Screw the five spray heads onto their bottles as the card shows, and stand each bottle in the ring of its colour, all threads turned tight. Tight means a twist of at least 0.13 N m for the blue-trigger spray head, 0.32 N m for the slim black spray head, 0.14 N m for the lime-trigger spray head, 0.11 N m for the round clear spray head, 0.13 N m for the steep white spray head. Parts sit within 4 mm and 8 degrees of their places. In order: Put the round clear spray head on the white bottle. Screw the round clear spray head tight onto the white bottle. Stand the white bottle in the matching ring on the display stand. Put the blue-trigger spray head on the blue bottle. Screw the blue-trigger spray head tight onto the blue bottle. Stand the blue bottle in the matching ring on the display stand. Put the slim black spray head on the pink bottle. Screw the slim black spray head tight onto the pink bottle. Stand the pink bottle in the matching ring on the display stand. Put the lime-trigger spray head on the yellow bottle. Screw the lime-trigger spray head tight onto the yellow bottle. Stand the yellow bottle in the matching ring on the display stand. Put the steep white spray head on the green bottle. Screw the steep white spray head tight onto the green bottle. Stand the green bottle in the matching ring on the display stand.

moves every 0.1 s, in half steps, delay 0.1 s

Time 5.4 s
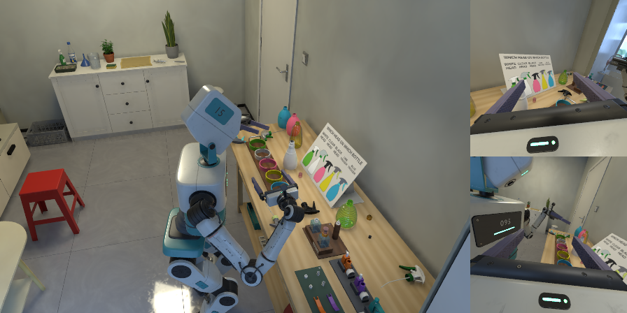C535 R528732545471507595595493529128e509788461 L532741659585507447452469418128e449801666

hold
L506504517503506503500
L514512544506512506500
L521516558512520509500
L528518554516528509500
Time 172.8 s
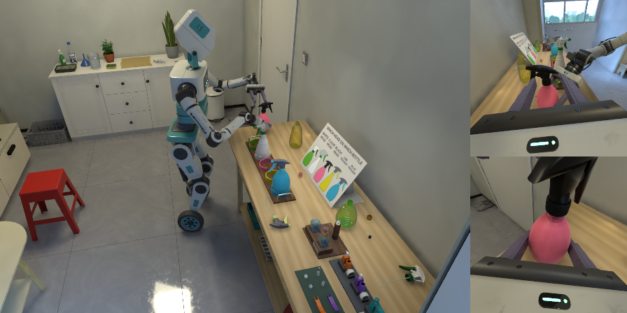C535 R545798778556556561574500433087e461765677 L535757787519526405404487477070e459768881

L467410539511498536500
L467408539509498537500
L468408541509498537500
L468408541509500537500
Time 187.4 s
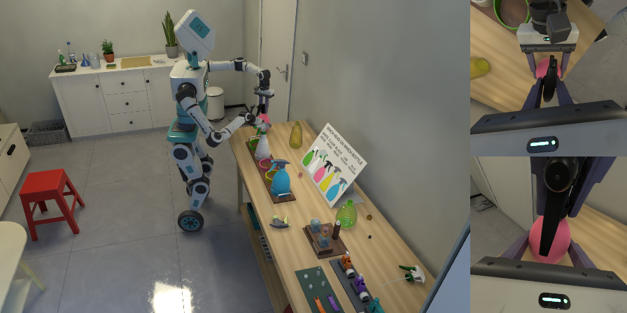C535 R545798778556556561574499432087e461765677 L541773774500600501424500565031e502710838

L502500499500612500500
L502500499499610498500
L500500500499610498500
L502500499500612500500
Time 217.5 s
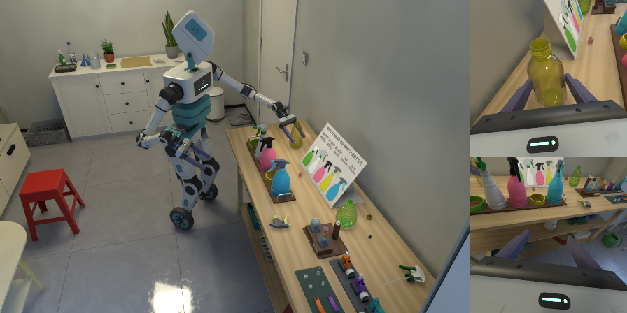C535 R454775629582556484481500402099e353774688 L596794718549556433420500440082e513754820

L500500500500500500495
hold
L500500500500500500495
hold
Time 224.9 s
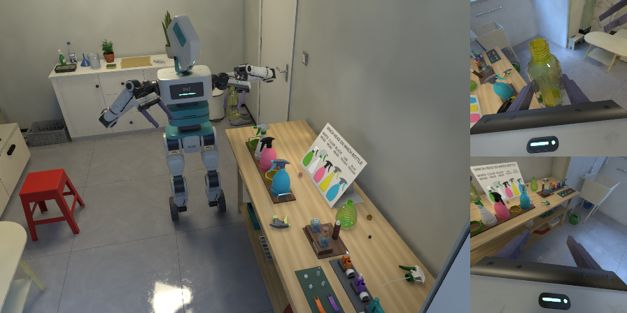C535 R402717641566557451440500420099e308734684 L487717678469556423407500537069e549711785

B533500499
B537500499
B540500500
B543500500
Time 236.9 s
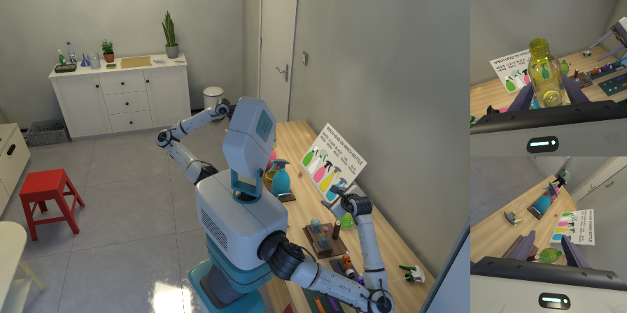C535 R590736515488556582570447547069e602746402 L537702578583556499498500400069e417704577

R473524518499470479500
R473524520499470479495
R473524520499472479500
R473526518499472479495
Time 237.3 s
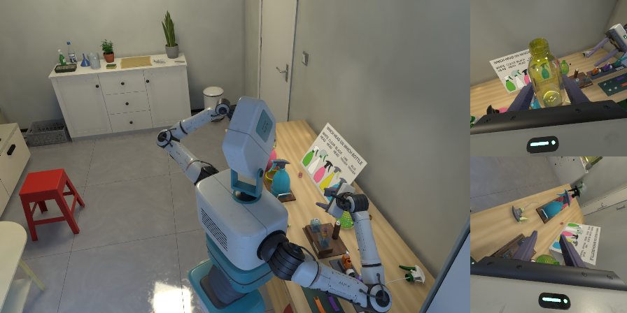C535 R583741519479559578548437561059e602748408 L537702578583556499498500400069e417704577

R473526518499470479500
R475524520499470479496
R475524520501470478500
R475526518499472479500
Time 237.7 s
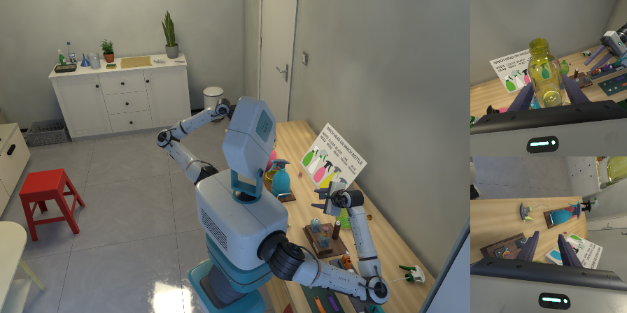C535 R577747524472564572523432570050e603748415 L537702578583556499498500400069e417704577

R473526518499472479500
R473526520499470479500
R475526518499470479500
R476526517501472478500
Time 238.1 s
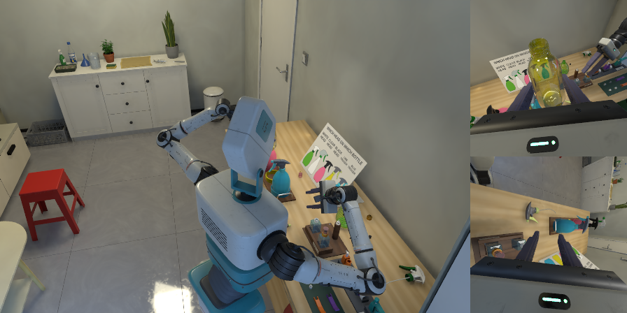C535 R572753528467569564496431572050e603747422 L537702578583556499498500400069e417704577

R477526519501472478500
R475524520499470479500
R475524520499470479500
R476526517499472479500
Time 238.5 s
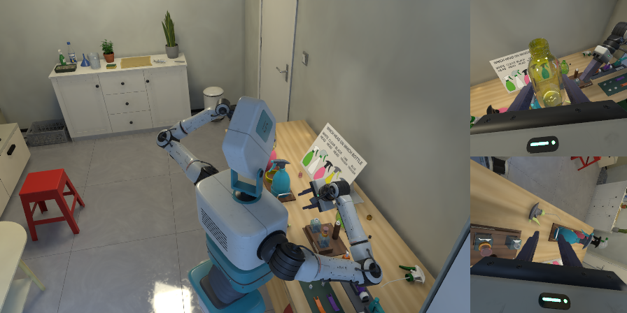C535 R566758532465575556469434568050e602746430 L537702578583556499498500400069e417704577

R476526517499472479500
R477526519499472479500
R477526519501470478500
R477526519501470478500
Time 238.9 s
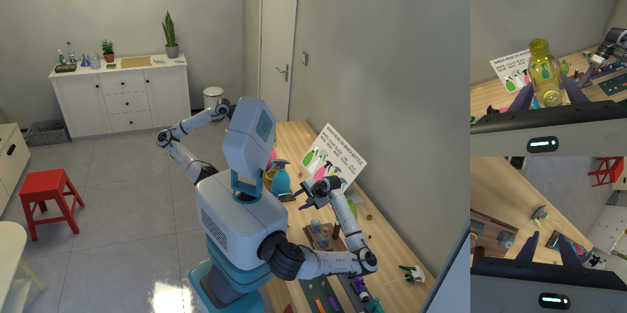C535 R561764536466581548445441559050e601744439 L537702578583556499498500400069e417704577

R477524519499472479500
R477524519499472479500
R479526518499472479500
R479526518501470478500
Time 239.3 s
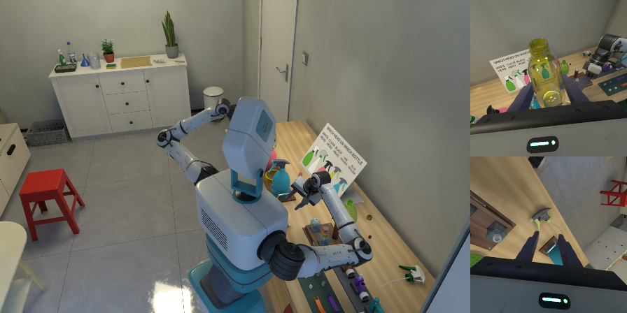C535 R556770540469586540424452544050e599741447 L537702578583556499498500400069e417704577

R477524519501470478500
R478524521499472479500
R480524520499472479500e478492540
R479524518501470478500
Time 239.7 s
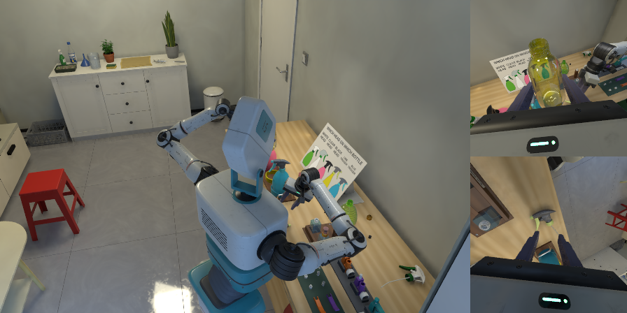C535 R551775544475591534410466526050e595738456 L537702578583556499498500400069e417704577

R480524520501470478500
R480524520499472479500
R480526520499472479500
R480524520501472478500
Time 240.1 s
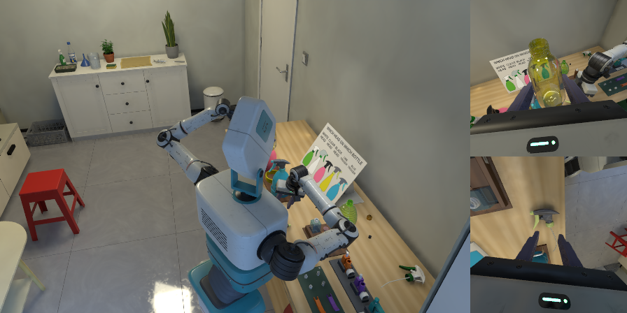C535 R546781549483594528402481504050e590736464 L537702578583556499498500400069e417704577

R480522520501472478500
R483520519500474481500
R486516516499480485500
R492510507500490494500
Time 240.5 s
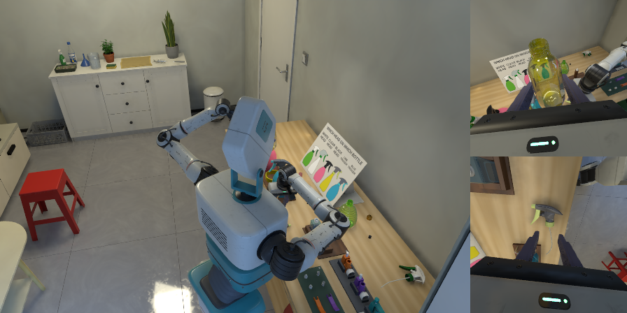C535 R542786553493596525401497483050e584733472 L537702578583556499498500400069e417704577

R496502501501496497500
R502500499
hold
hold
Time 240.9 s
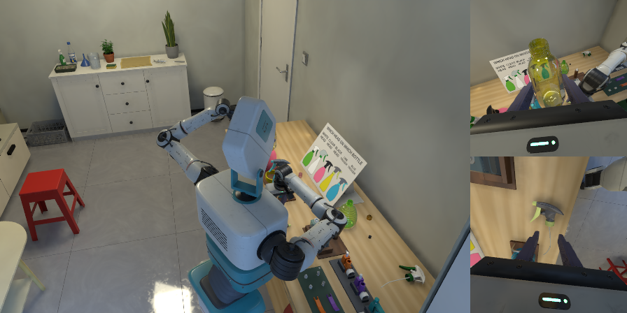C535 R541787554495597525402501478050e583732473 L537702578583556499498500400069e417704577

hold
R500524500
R500548500501502502500
R499560498
R501562497498502501500e493534492
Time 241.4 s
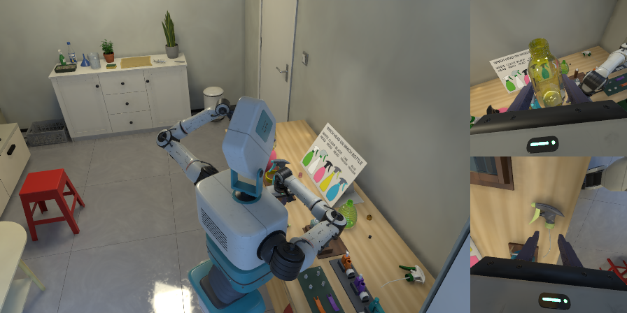C535 R541792554495597525402500479050e583735473 L537702578583556499498500400069e417704577

R500556500e491532493
R500546500e494524494
R500538500e495520493
R500530500
